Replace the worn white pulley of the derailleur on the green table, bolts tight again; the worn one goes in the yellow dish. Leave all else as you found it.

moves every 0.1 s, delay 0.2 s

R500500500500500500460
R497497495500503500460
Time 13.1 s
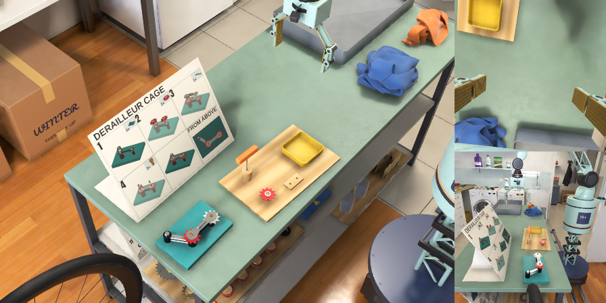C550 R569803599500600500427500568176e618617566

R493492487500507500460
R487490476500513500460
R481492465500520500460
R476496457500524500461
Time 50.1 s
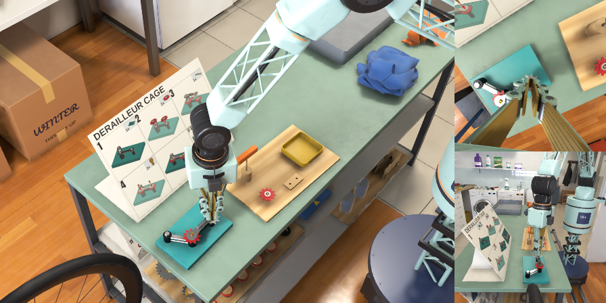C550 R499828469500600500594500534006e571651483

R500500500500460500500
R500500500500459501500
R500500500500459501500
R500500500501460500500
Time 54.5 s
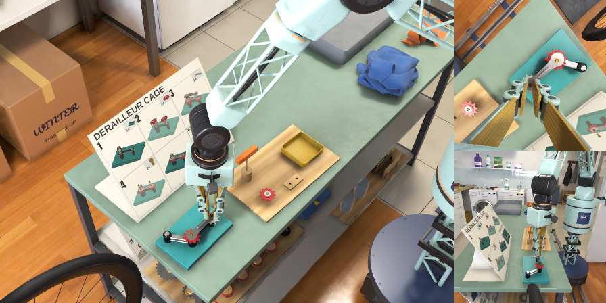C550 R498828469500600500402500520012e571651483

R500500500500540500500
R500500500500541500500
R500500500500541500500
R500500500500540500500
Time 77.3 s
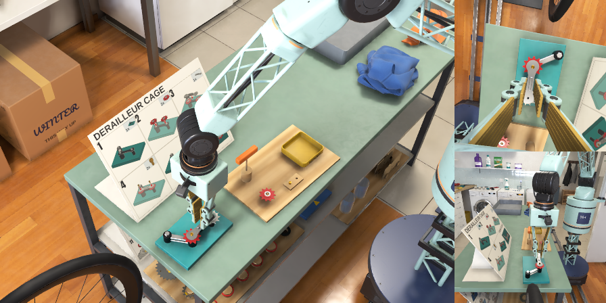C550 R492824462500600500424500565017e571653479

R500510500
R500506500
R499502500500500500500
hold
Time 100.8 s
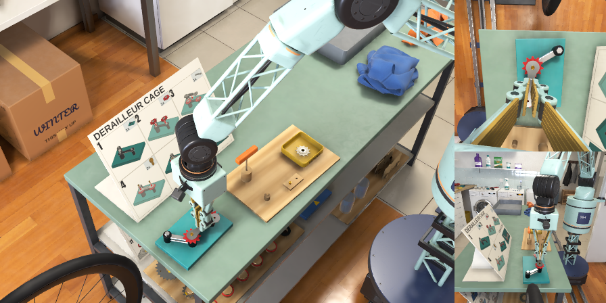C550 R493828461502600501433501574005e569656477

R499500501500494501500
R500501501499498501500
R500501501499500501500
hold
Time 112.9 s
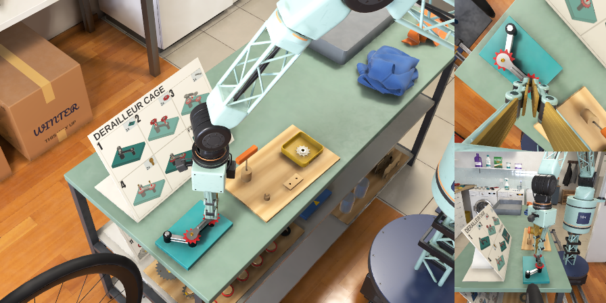C550 R499827469500600500526500597006e571651483

R499501501500539501500
R499501501500539501500
R499501501500540500500
R499501501500540500500
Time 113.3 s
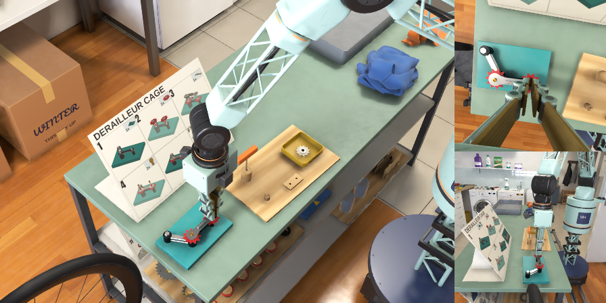C550 R499827469500600500571500570006e571651483

R499501501500539500500
R499501501500539500500
R499501501501540500500
R500501501501540500500
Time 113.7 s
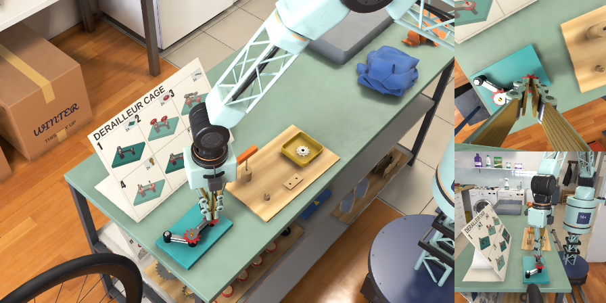C550 R499827469500600499599500517006e571651483

R500501501500539501500
R500501501500540501500
R500501501500540500500
R500501501500539499500
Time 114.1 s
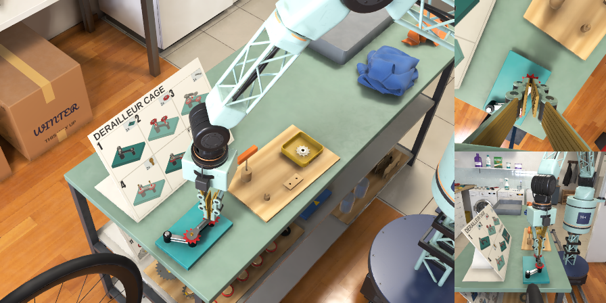C550 R498828469499600500587500450006e571651483

R500501501500539500500
R500501501500529500500
R500501501501513500510
R500501501500503500506
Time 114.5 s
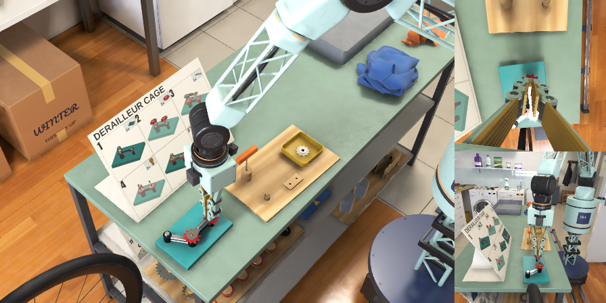C550 R498828469500600500551500414006e571651483

R500501500
R500500500500499500500
hold
R500500500500489500500
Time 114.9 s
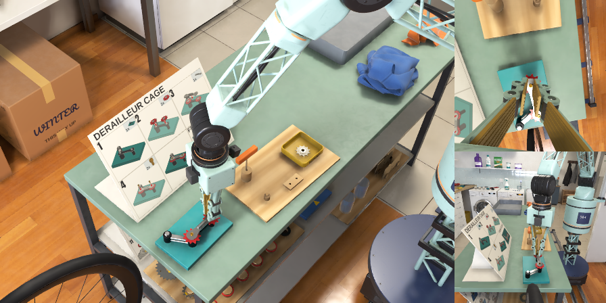C550 R498828470500600500546500411012e571651483

R500500500500472500500
R500500500500462500500
R500500499500459500500
R500500500500459500500
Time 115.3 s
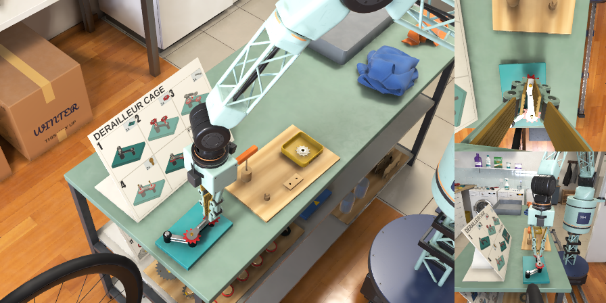C550 R499828469500600500574500432012e571651483

R500500500500459500500
R500500500500459500500
R500500500500459500500
R500500500500460500500
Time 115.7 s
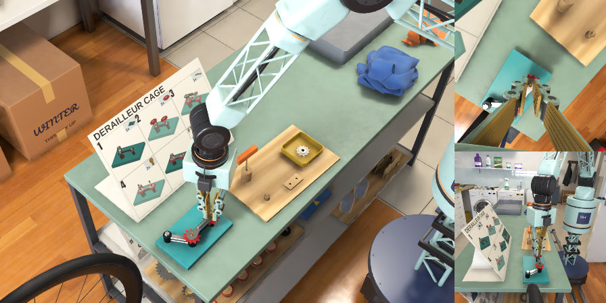C550 R499828469500600500599500489012e571651483

R500500500500460500500
R500500499500459500500
R500500500500459500500
R500500500500460500500
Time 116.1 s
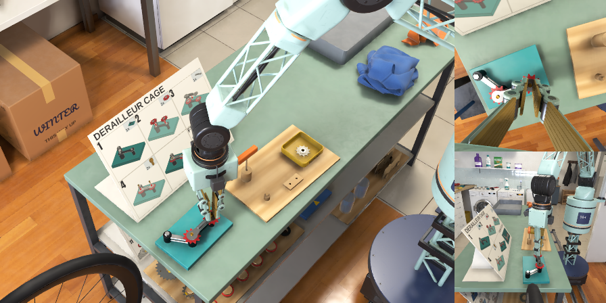C550 R499828469500600500591500542012e571651483

R500500500500460500500
R500500500500459500500
R500500500500459500500
R500500500500460500500
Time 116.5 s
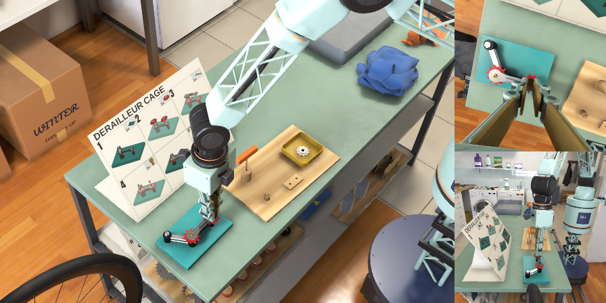C550 R499828469500600500542500591012e571651483

R500500500500460500500
R500500500500459500500
R500500500500459500500
R500500500500460500500
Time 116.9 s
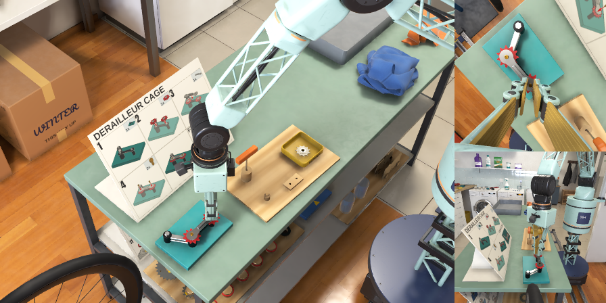C550 R498828469500600500489500599012e571651483

R500500500500460500500
R500500500500459500500
R500500500500459500500
R500500500500459500500
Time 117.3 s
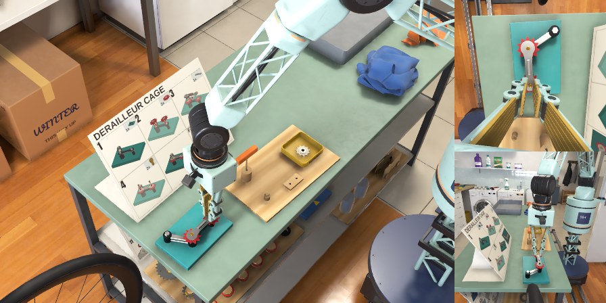C550 R498828469500600500427500568012e571652483

R500500500500459500500
R500500500500460500500
R500500500500460500500
R500500500500459500500
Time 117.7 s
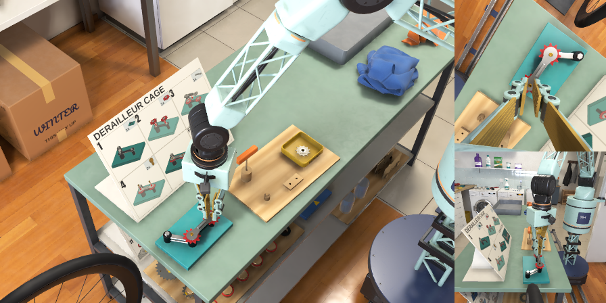C550 R498828469500600500401500513012e571652483

R500500500500460500500
R501500500500460500500
R501500500500459500500
R500500500499459500500
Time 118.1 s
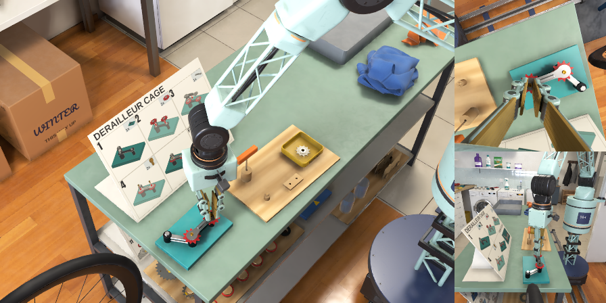C550 R498828469500600500409500459012e571652483

R499500500499460500500
R499500501500460500500
R500500500500459500500
R500500500500464500500
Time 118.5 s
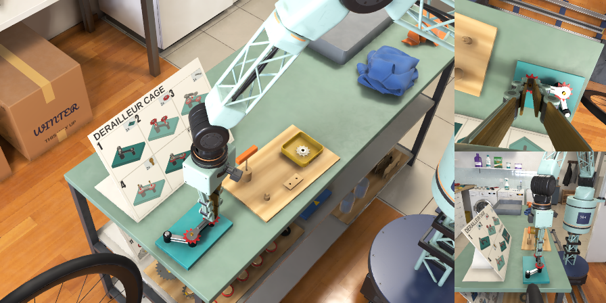C550 R498828469500600500457500410012e571652483

R500500500500480500500
hold
hold
R500500500500501500488
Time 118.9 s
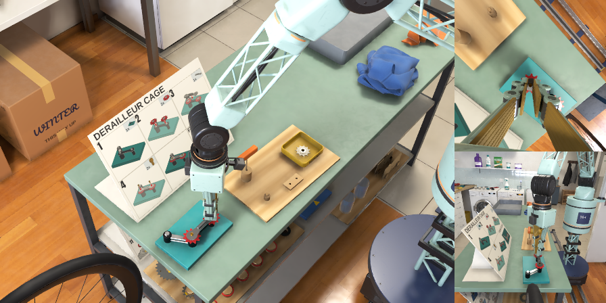C550 R498828469500600500489500401012e571652483

hold
hold
hold
hold
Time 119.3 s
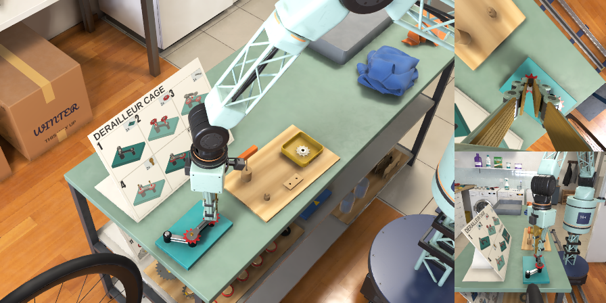C550 R498828469500600500489500401009e571652483

hold
hold
hold
R500500500500517500500
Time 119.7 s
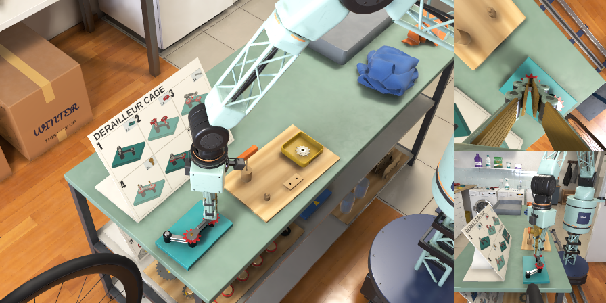C550 R498828469500600500489500401007e571652483

R500500500500535500500
R500500500500541500500
R500500500500540500500
R500500500500540500500
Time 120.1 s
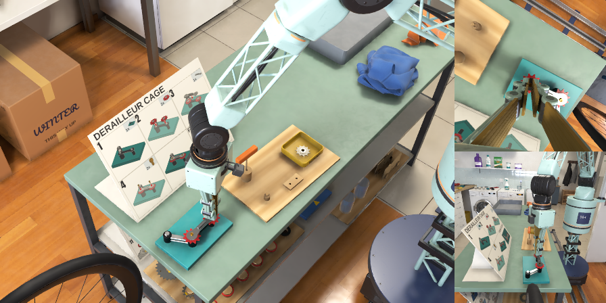C550 R498828469500600500456500410007e571652483

R500500500500541500500
R500500500500541500500
R500500500500540500500
R500500499500540500500
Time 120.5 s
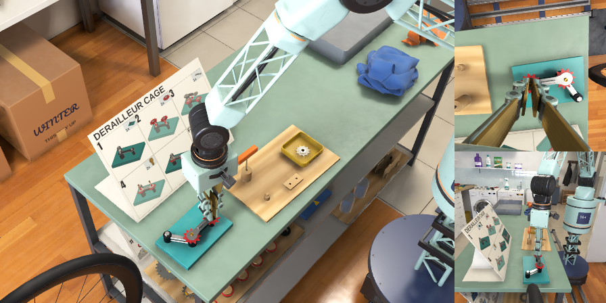C550 R498828469500600500408500460007e571651483

R500500499500541500500
R500500499500541500500
R500500500500540500500
R500500500500540500500
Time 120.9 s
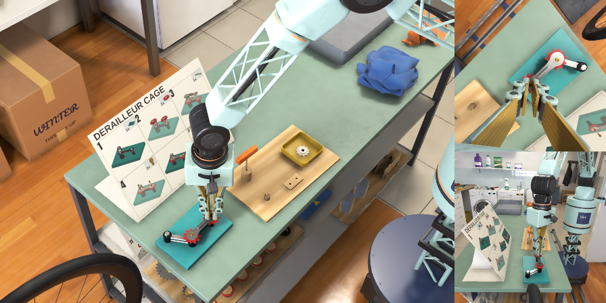C550 R499828469500600500401500514007e571651483

R500500500500541500500
R500500499500540500500
R500500499500540500500
R499500500500541500500
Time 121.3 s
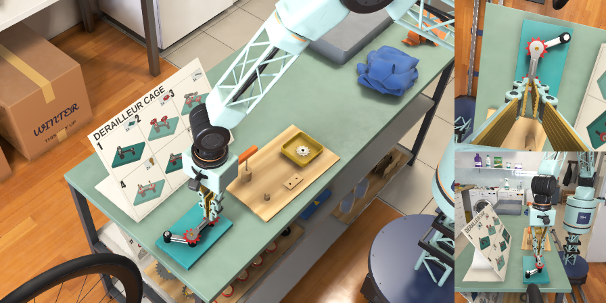C550 R499828469500600500433500574007e571651483

R499500500499541500500
R499500500499540500500
R500500500500540501500
R499500500501541500500
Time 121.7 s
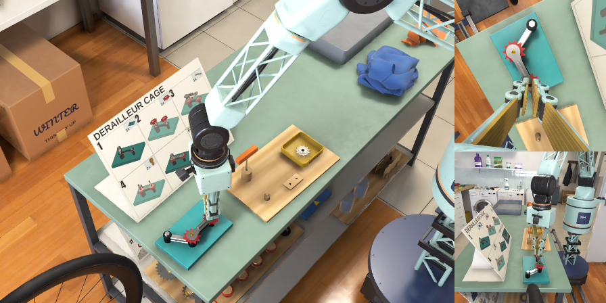C550 R499828469501600500481500598007e571652483

R499500500500541500500
R499500500499540500500
R500500500499541501500
R500500500500541501500
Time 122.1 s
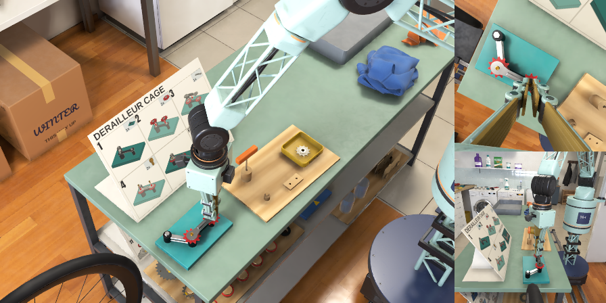C550 R499828469501600500549500587007e571652483

R499500500500541500500
R499500500500541499500
R500500500500540499500
R500500500500540501500
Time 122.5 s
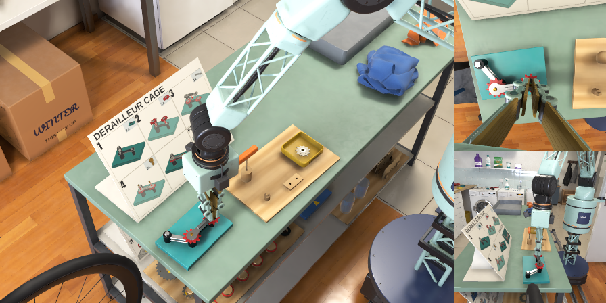C550 R499828469501600500591499542007e571652482

R500500500500541501500
R500500500500541500500
R500500501500541499500
R500500500500541500500
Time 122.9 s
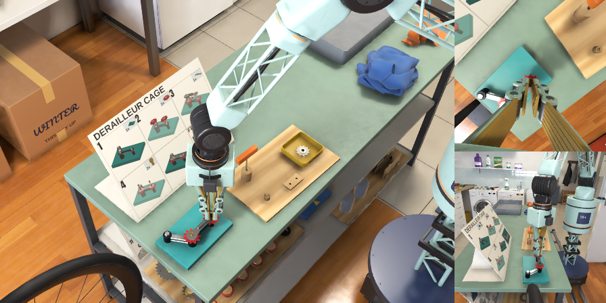C550 R498828469500600500598500481007e571651483

R500500500500540501500
R500500500500540501500
R500500500500540500500
R500500500500530499500
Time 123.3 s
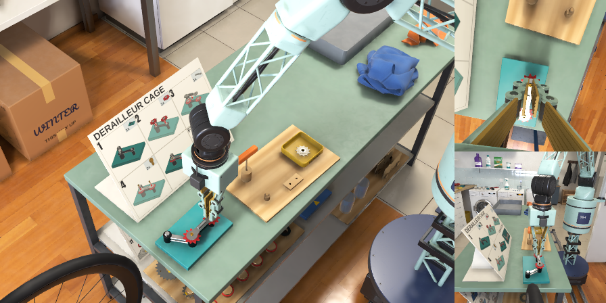C550 R498828469500600500568500427007e571651483

R500500500500513500510
R500500500500503501506
hold
hold
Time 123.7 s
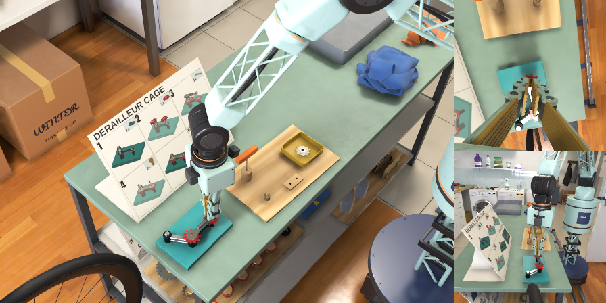C550 R499828469500600500546500411011e571652483

hold
R500500500500489500500
R500500500500472500500
R500500500500462500500
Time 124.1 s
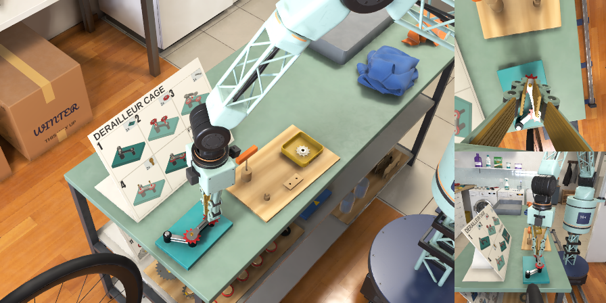C550 R499828469500600500552500414013e571651483

R500500500500459500500
R500500500500459500500
R500500500500459500500
R500500500500459500500
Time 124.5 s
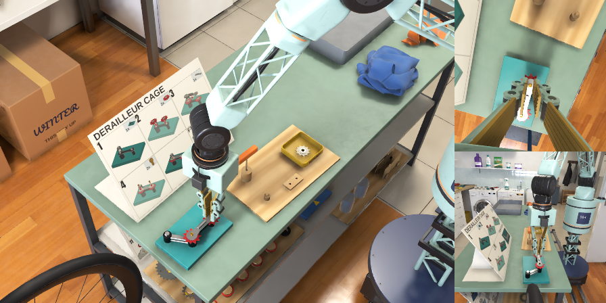C550 R499828469500600500588500452013e571651483

R499500500500459500500
R500500500500460500500
R500500500500460500500
R500500500500459500500
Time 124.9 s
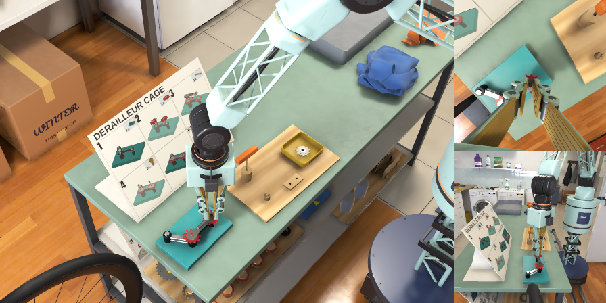C550 R498828469500600500598500520013e571651483

R500500500500459500500
R500500500500460500500
R500500500500460500500
R500500500500460500500
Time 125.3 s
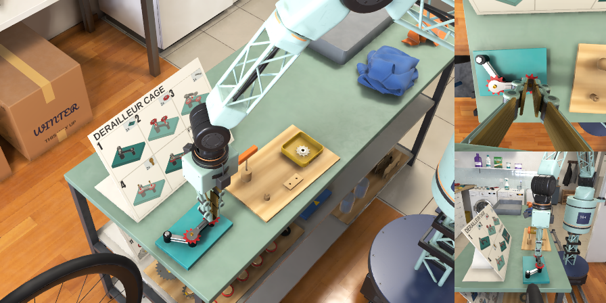C550 R499828469500600500573500568013e571651483

R500500500500459500500
R500500500501459500500
R500500500501459500500
R500500500500460500500
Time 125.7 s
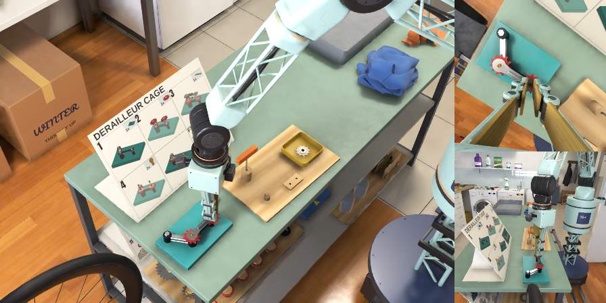C550 R499828469500600500519500598013e571651483

R500500500500460500500
R500500500500459500500
R500500500500459500500
R500500500500460500500
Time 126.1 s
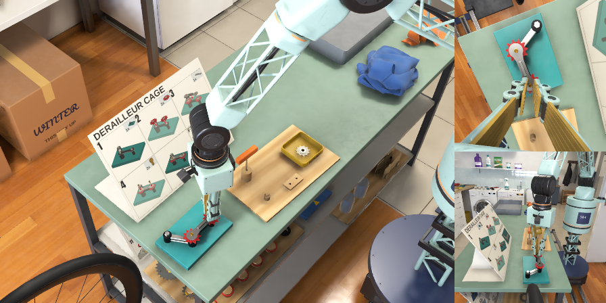C550 R499828469500600500458500591013e571651483

R500500500500460500500
R500500500500459500500
R500500500500459500500
R500500500500460500500
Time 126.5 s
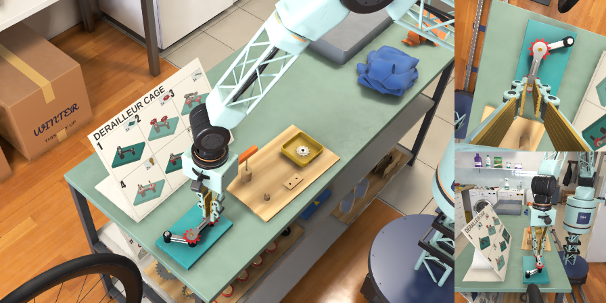C550 R498828469500600500409500542013e571651483

R500500500500460500500
R500500500500460500500
R500500500500459500500
R500500500500459500500
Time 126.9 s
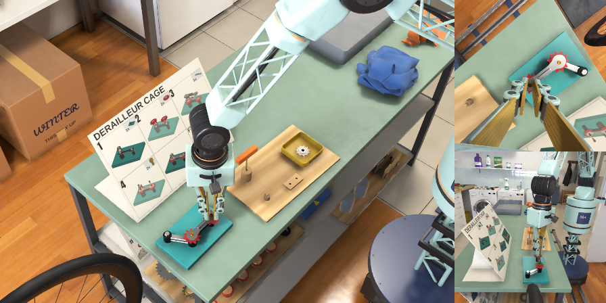C550 R499828469500600500401500489013e571651483

R500500500500460500500
R500500500500459500500
R500500500500459500500
R500500500500460500500
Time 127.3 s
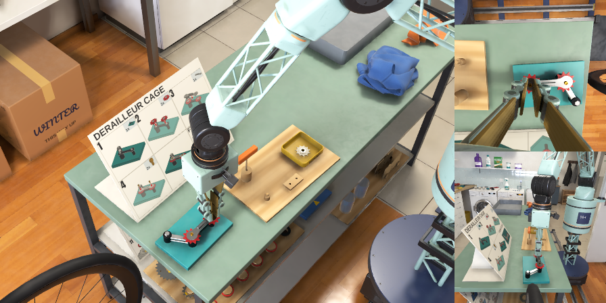C550 R499828469500600500426500433013e571651483

R500500500500460500500
R500500500500465500500
R500500500500480500500
R500500500500494500500
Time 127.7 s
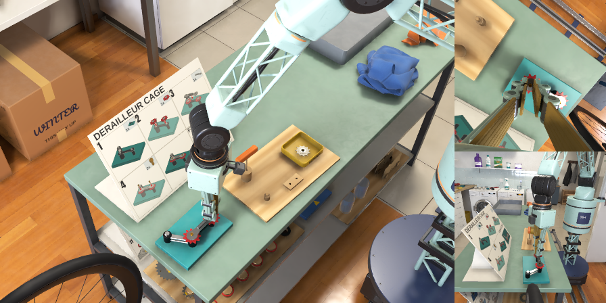C550 R498828469500600500478500402013e571651483

hold
R500500500500501500487
hold
hold
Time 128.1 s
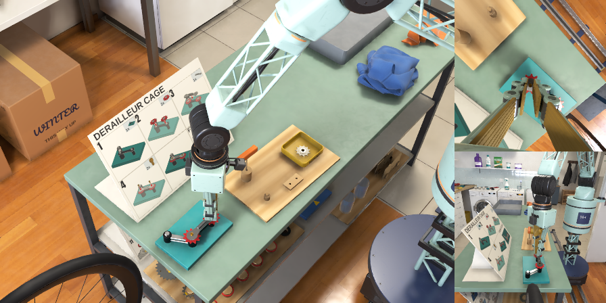C550 R499828469500600500489500401013e571651483

hold
hold
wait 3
R500500500500517500500
R500500500500534500500
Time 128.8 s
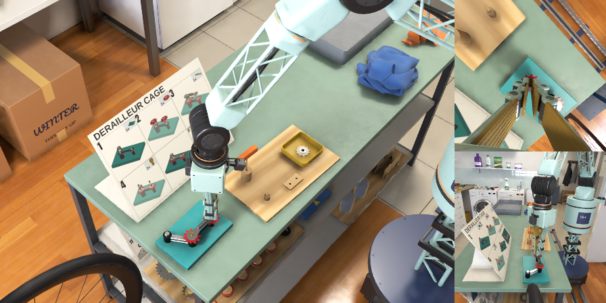C550 R499828469500600500489500401007e571651483

R500500500500541500500
R500500500500541500500
R500500500500540500500
R500500500500540500500
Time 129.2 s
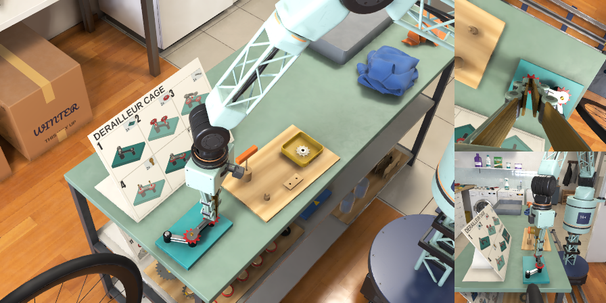C550 R499828469500600500443500418007e571652483

R500500500500541500500
R500500500500541500500
R500500500500540500500
R500500500500540500500
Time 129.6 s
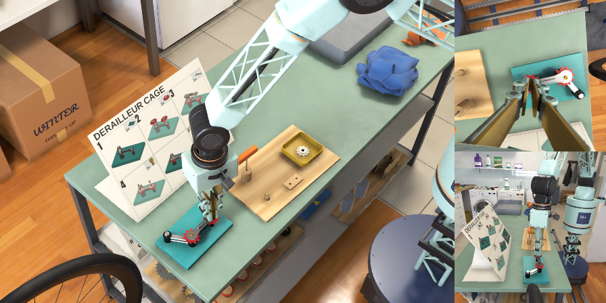C550 R499828469500600500408500460007e571652483

R500500500500541500500
R500500500500541500500
R500500500500540500500
R500500500500540500500
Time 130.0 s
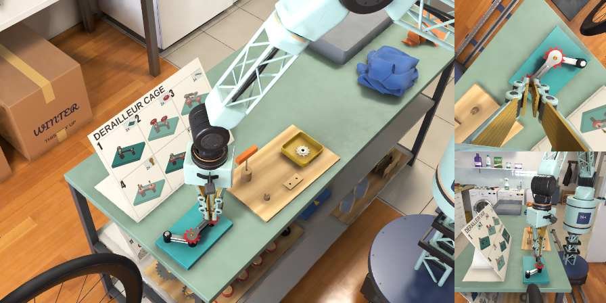C550 R499828469500600500404500529007e571652483

R500500500500541500500
R500500500500541500500
R500500500500540500500
R500500500500540500500
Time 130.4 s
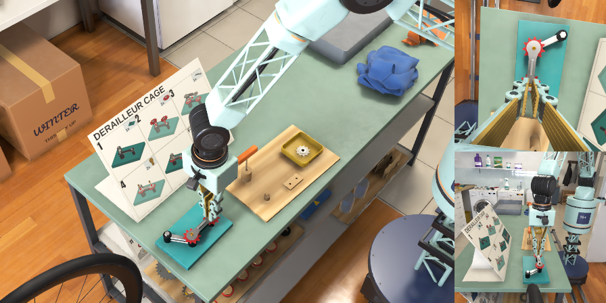C550 R499828469500600500439500579007e571652483

R500500500500541500500
R500500500500541500500
R500500500500540500500
R500500500500540500500
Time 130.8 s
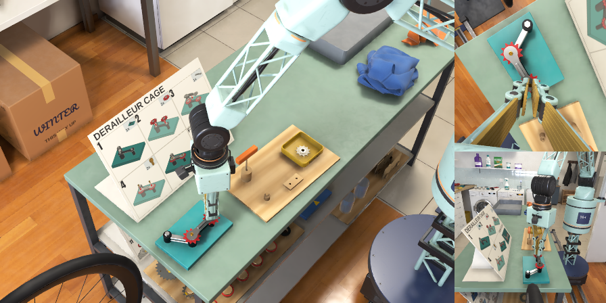C550 R499828469500600500489500599007e571652483

R500500500500541500500
R500500500500541500500
R500500500500540500500
R500500500500540500500
